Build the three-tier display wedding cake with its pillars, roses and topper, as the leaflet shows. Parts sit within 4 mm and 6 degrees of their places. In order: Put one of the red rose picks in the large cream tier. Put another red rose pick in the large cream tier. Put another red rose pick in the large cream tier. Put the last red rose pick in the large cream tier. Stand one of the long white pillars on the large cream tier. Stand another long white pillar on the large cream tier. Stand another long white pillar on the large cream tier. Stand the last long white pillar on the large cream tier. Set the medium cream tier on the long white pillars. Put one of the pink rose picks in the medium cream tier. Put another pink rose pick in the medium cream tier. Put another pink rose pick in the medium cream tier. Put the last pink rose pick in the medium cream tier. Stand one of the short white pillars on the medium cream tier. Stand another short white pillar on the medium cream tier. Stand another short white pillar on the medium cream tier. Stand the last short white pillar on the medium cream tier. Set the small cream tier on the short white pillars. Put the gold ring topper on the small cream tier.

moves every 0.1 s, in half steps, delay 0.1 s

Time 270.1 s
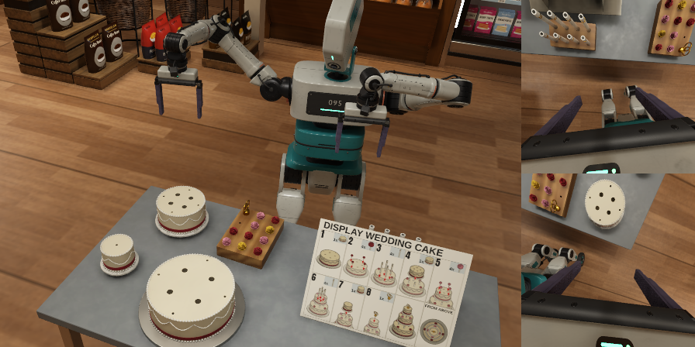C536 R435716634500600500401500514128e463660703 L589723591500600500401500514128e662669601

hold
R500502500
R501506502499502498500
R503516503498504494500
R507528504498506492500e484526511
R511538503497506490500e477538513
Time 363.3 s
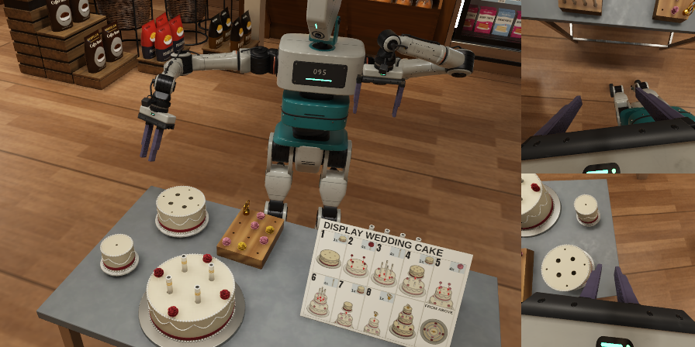C536 R405743603475590465419500559030e428695701 L607708630500600500401500515128e677663642

L499500496 B560497438
R498502499 B563496434
B563496434
R498500501500502500500 B561496437
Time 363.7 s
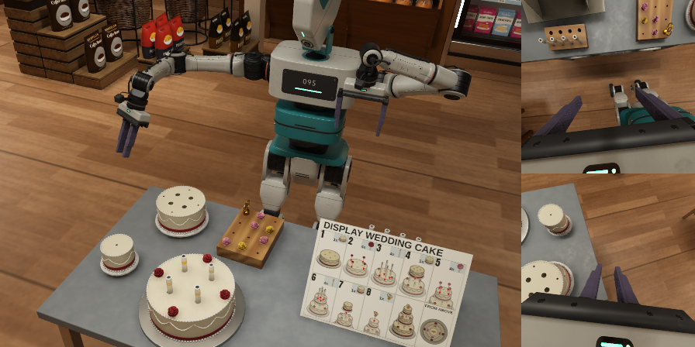C536 R381743610469590471431500573030e422695702 L584708598500600500406500533128e656663597

B556497441
R501500502500500500500 L501500502 B550497447
R501500502 B542498456
B532499467
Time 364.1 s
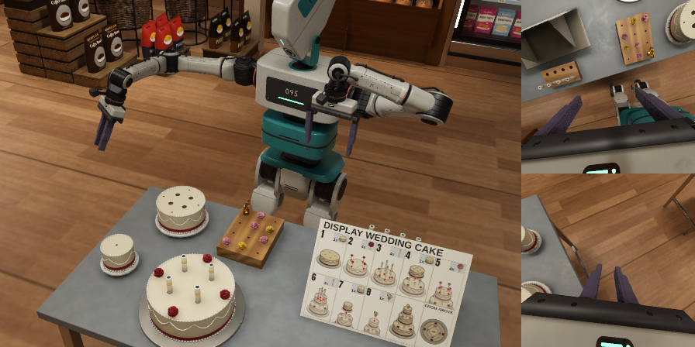C536 R359743621464590477447500585030e416695704 L557708572500600500413500550128e627663558

R502498499 B521500478
L505500503 B509500490
R502496499
hold
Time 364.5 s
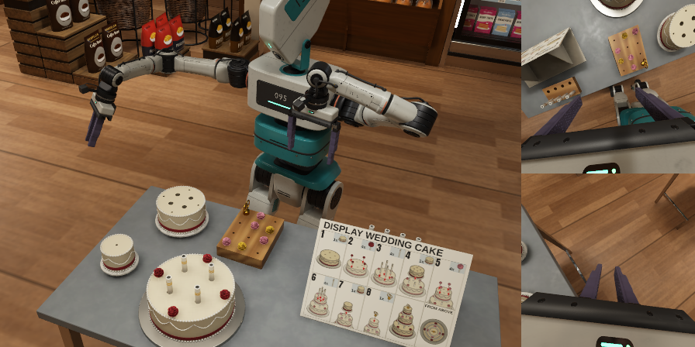C536 R351744626462590480453500588030e414695704 L544708563501600500417500556128e614663544

hold
R499502498 L499500498
hold
hold
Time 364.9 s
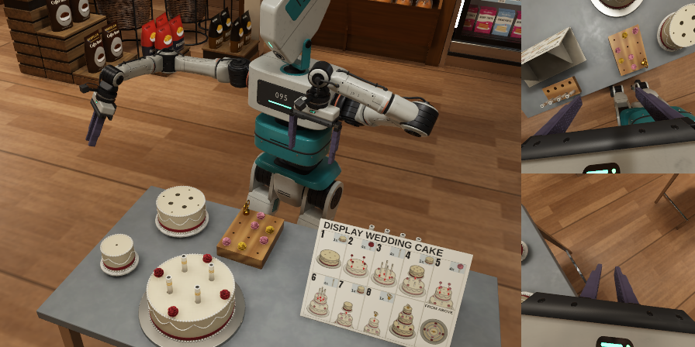C536 R352743626462590480453500588030e414695704 L545708564500600500417500556128e614663545

R517506493498496501470 L484512501497500503460
R535512484497492503500 L462526499492500507460
R557518473493490506500 L439540499488500508460
R573524466492486507500 L420550498484500511500
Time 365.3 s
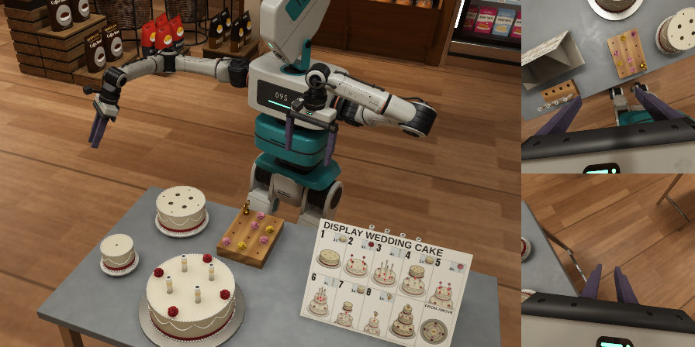C536 R355745624462590477450500587030e415695706 L541711564498600497417500556128e612663544

R583528463492482507500 L412558499481502514460
R585528463490482507500 L412558499482502516460
R587528462490482509500 L412556499482500516460e427494492
R586528460492482507500 L410556499482500516460
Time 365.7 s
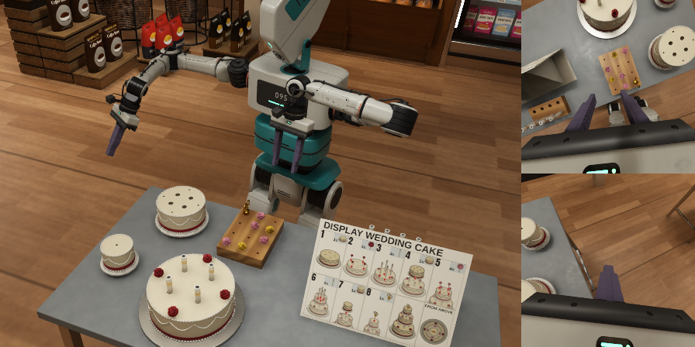C536 R373750616459585467440502580000e417695711 L523723564489598484418500557049e597662540

R584528461492482507500 L410556499482500516470
R586528460490482507500 L410558497482500516500
R587528462490482507500 L410556497482502516500
R587526462492482507500 L410556499482502516500
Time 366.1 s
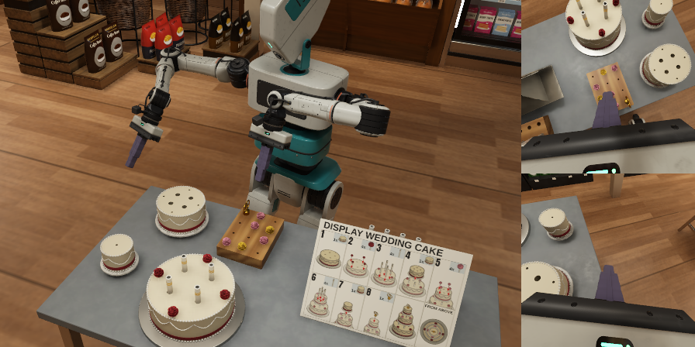C536 R392756607459580456430503571000e417696712 L503736564479594471418499557000e578662540

R585526463492484507500 L412556499481500514500e407520517
R579524464492484507500 L412556499479500514500e408524521
R561520472493488506500 L410554499480500516500e410532526
R541514482495492504500e494510481 L410554499482500516500e415538529
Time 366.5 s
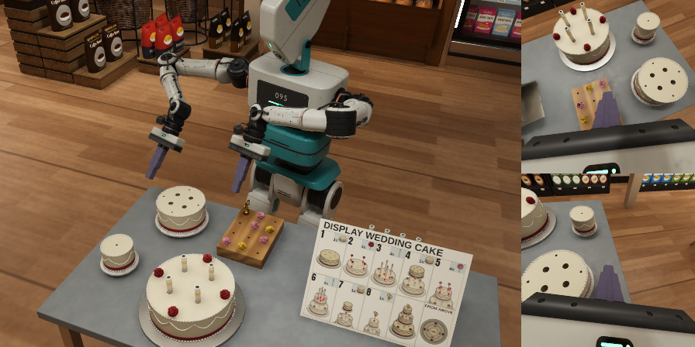C536 R410762598460574446421503561000e415701706 L484748564470586458418499557000e557667544

R521506492 L412554499481502514500e420544534
R505500496498498501500 L418550499481502514500e429546535
R500500500 L435538498487500512500e448538530
L456524498490500509500
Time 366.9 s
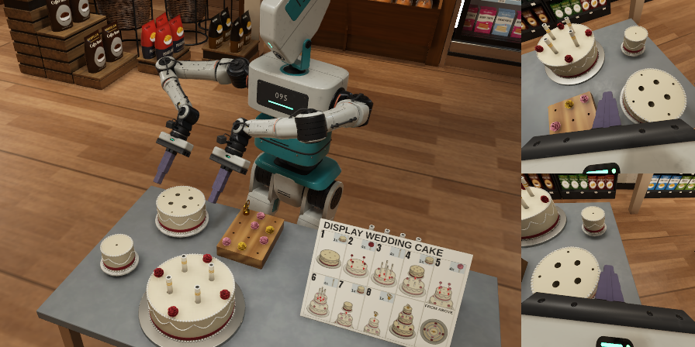C536 R416764595461572442419503558000e414703703 L465760565461576448419499558000e539677552

L479512498
hold
hold
hold
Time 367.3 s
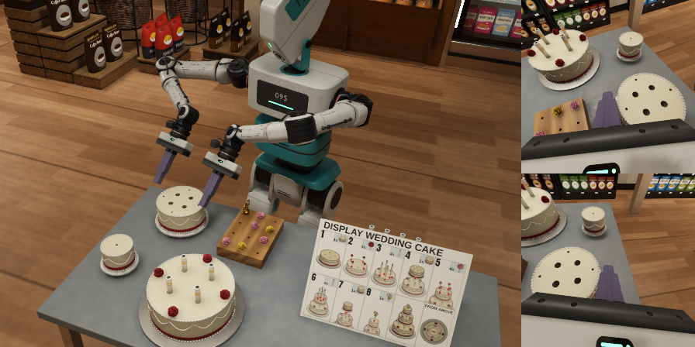C536 R415764596461572442419503558000e414703703 L459764565459572444419498558000e534680555

hold
hold
R498506501 L499506498
R498516501 L499516498
R498534499502498501500 L498534499
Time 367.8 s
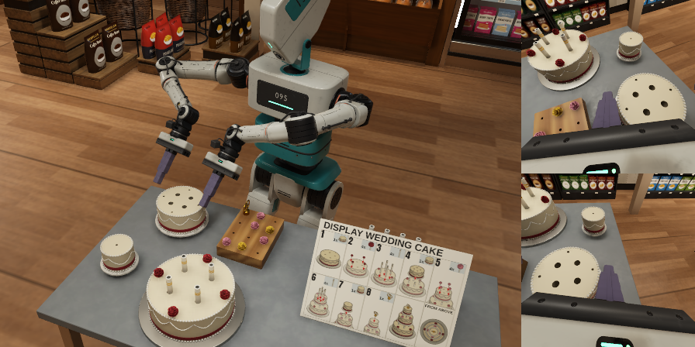C536 R415764596461572442419503558000e414703704 L459764564458572445419498558000e534681555

R499548498 L498550501
R502552499500500500500 L499552502e489534505
R506546498 L495544504e486526510
R512530492 L490528507e488516510
